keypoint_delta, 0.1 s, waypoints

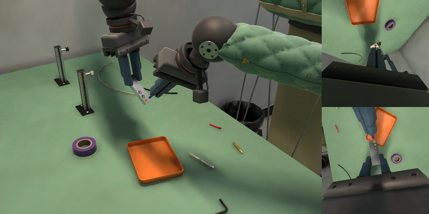R -71 367 731, 13 99 -9, -58 0 -81, 24. L -11 377 683, -54 75 38, -84 -48 -25, 3. Camera 563, 0 53 85, 100 1 0

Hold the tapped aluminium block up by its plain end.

R499500500488500481516500519 L493510505503501500495497498
